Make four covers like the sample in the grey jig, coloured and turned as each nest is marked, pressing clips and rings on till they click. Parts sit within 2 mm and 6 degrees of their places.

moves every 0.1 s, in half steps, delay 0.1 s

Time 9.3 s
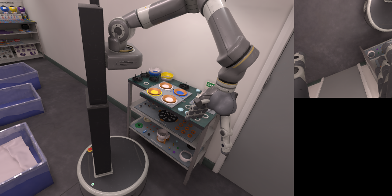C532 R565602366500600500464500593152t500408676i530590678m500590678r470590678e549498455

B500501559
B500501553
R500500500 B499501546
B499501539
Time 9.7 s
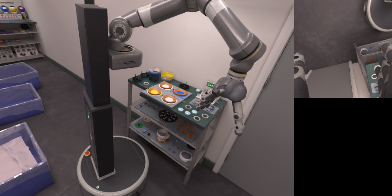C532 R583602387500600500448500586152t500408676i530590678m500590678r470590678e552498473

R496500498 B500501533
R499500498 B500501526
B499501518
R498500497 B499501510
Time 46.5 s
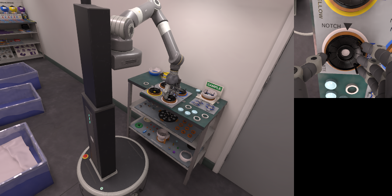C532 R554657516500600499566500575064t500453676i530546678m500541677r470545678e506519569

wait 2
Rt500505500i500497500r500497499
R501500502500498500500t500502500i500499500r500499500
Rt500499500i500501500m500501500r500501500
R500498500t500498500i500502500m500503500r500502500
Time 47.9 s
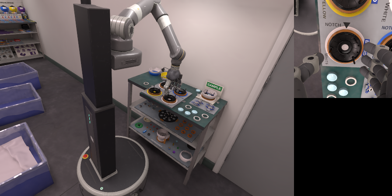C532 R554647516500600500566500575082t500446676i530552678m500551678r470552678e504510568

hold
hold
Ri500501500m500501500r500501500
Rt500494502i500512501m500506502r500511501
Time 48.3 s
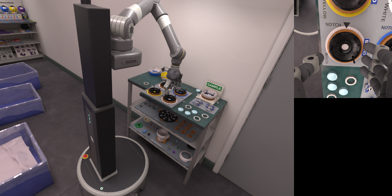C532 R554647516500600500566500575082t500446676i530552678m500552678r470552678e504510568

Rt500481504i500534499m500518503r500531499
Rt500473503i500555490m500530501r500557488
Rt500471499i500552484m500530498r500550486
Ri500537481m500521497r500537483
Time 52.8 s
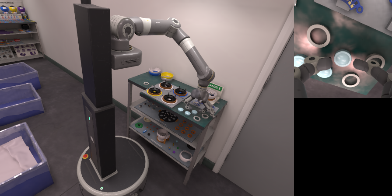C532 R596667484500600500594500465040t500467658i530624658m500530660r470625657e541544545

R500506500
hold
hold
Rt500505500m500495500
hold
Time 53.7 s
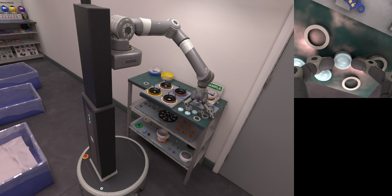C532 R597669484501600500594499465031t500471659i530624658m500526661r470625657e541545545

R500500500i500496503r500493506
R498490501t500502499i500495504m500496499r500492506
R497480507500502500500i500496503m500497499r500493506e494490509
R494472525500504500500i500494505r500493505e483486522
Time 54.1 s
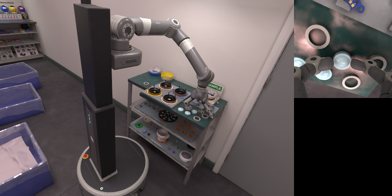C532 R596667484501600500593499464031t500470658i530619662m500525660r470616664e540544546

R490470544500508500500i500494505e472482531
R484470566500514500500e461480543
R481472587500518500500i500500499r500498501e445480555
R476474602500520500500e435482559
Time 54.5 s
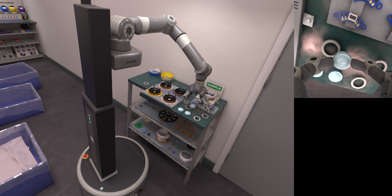C532 R594661496501600500590499457031t500470658i530613666m500525660r470611667e534540553

R472478611499520503500i500501499e430486557
R474478615501522502500i500497502e424490556
R473484613501522502500
R474492610501522502500
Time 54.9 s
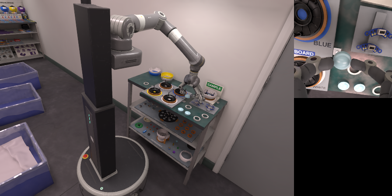C532 R587655523500600500581500441031t500470658i530612667m500525660r470610668e514537569

R474500607500520500500
R478506594500518500500e444512527
R482514574501514502500e456520520
R490514548501510502500
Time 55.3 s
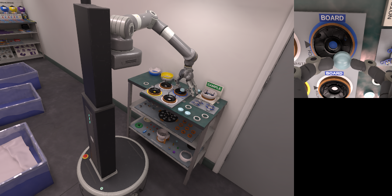C532 R582656542500600500572500431031t500470658i530611667m500525660r470610668e504538574

R494510529
R496506512502502499500
hold
hold
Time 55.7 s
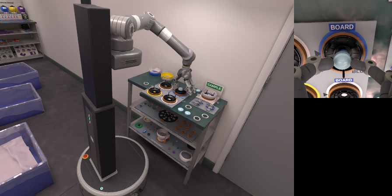C532 R581658548500600500569500428031t500470658i530611667m500525660r470610668e500541576

hold
hold
R503508501
R506518501
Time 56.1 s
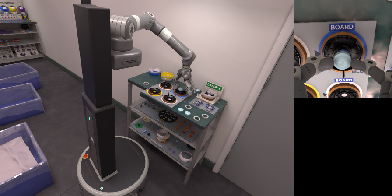C532 R581658548500600500570500428031t500470658i530611667m500525660r470610668e500540576

R504524500
R502522499
R500516500
R500508500
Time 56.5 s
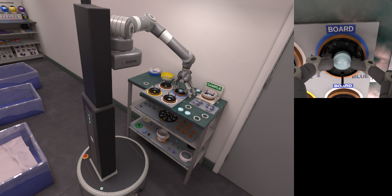C532 R582663548500600500570500428031t500470658i530611667m500525660r470610668e501544575

R500504500
hold
hold
R500500500498500501500
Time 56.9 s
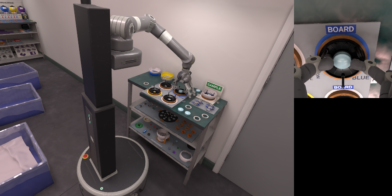C532 R582664548500600500570500428031t500470658i530611667m500525660r470610668e501544575

R500500500498500504500
R500502500494500506500
R500502500489500509500
R501500502489500509500
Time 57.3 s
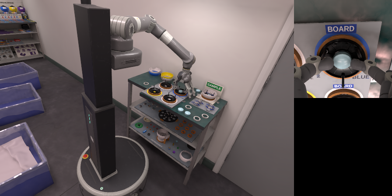C532 R582664548497600497570500428031t500470658i530611667m500525660r470610668e502545575

R503500501493500507500
hold
hold
hold
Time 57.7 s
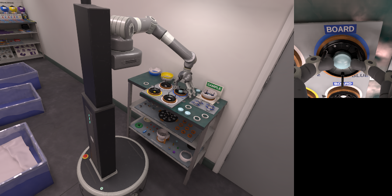C532 R582664548493599492570499428031t500470658i530611667m500525660r470610668e504547574

Rt500501500m500498500
R498500501500502500500t500499500m500499500
Rt500498500m500502500
R500496500t500497500m500503500
R501488497t500496500m500505500
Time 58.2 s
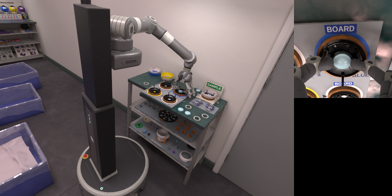C532 R582664548493599492569499428032t500470658i530611667m500525660r470610668e503547574

R501480490t500498500i500503498m500504500r500503498
R499468472502506499500i500508494r500509494e503478501
R500460451502512499500i500510492r500511492
R502462423503518498500i500509493r500510493
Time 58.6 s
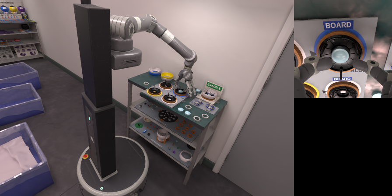C532 R582660545493599493568499426039t500467658i530614665m500530660r470613666e503543574

R504472404503524498500i500506495r500506495e534480483
R502486388503528498500t500501500i500504497r500504497e543494478
R501498384502530496500r500502498
R502508381502530496500
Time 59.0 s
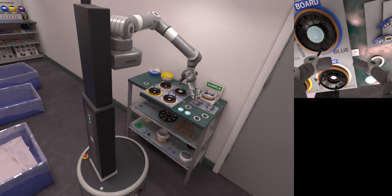C532 R582653525494600497554500416040t500467658i530623658m500530660r470623658e510539571

R503514383502528496500
R500518382501528494500e559522459
R500518385500528496500e556528458
R501518398500526496500
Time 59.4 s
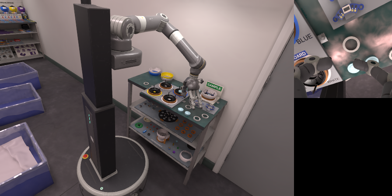C532 R583656499497600500534501406039t500467658i530624657m500530660r470624657e524541562

R502516416500522496500
R500512443501514497500
R499508468499508498500
R501502486499504498500
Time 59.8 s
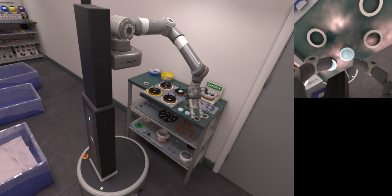C532 R583660481499600501518501402039t500467658i530624657m500530660r470624657e535545553

hold
hold
hold
R498518501
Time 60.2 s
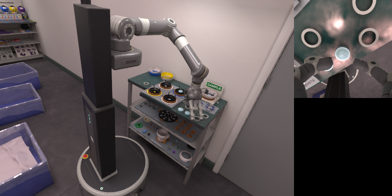C532 R583660479500600501516501401039t500467658i530624657m500530660r470624657e535545552

R498534501e497530502
R500536500498500501500
R501530502
R498520501
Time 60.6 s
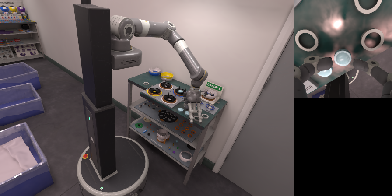C532 R583666479499600500517500401039t500467658i530624657m500530660r470624657e535550552

R500512500
R500506500
hold
hold
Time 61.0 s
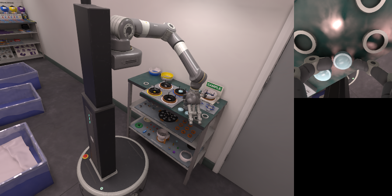C532 R583669479500600500516500401039t500467658i530624657m500530660r470624657e535552551

Rt500505500m500496500
Rm500495500
Rt500505500m500495500
Rm500495500
Rt500500499i500499501m500497499r500499501
Ri500495504m500497498r500494505
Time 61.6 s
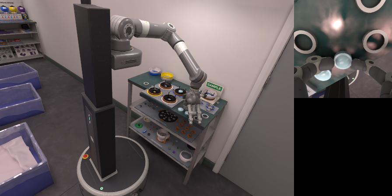C532 R583669479500600500516500401032t500471658i530624657m500526661r470624657e535552551

R500500500i500494505r500493506
R499490503500498500500t500502499i500493506m500497499r500492506
R495480508500496500500i500492506r500492506
R487474517499490498500i500494504
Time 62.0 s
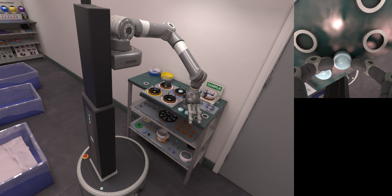C532 R583667479500600500517500402031t500470658i530618663m500525660r470616664e535551551

R478470530500482500500i500497502r500496503
R466472547500472500500i500497502e460472539
R454478563500464500500r500498501e443470552
R442484578500456500500e430470555
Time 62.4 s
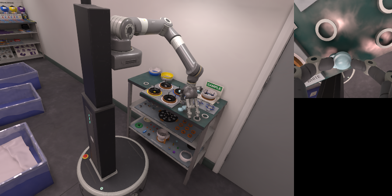C532 R577662487500600500534499406031t500471658i530612667m500525660r470612667e529545558

R436486586500452500500e416466559
R434490588501450502500e415468552
R438494583501452502500e417474544
R451496570501462502500
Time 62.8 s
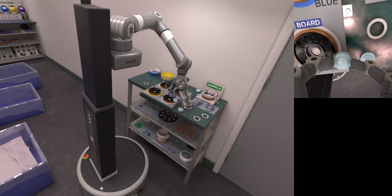C532 R563659506501600500566499425031t500471658i530611668m500525660r470610668e511538570

R461498552501470502500
R474498535501480502500
R485500521500488500500
hold
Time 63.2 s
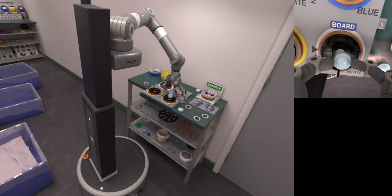C532 R555658517501600500580499440031t500471658i530611668m500525660r470610668e498534576

R499500503
hold
hold
R502510499
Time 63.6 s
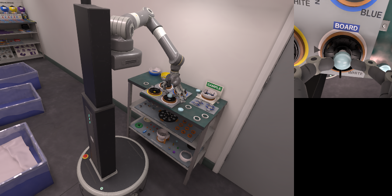C532 R555658518501600500581499441031t500471658i530611668m500525660r470610668e497534576

R502518499
R502522499
R501520502
R501514502
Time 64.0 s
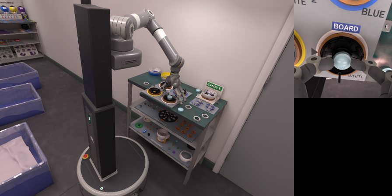C532 R555663518501600500581499441031t500471658i530611668m500525660r470610668e498538576

R500508500
R499504498
hold
hold
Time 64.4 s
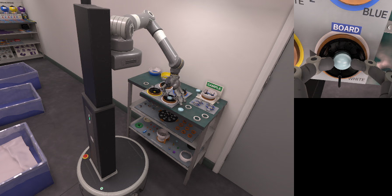C532 R555664518501600500581499441031t500471658i530611668m500525660r470610668e498539576

R500500500t500501500m500499500
R500500500500498500500t500499500m500499500
Rt500498500m500502500
R500496500t500497500m500503500
R501486497500498500500t500497500i500504497m500505500r500505497
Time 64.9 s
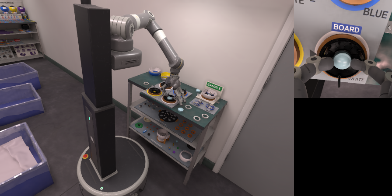C532 R555664518501600500581499441032t500470658i530611668m500525660r470610668e498539576

R506474491500496500500i500509493m500504500r500509493
R517466473500484500500i500511492r500511492
R529466452501468502500i500509493r500509493e545482482
R544478426499450503500i500505496
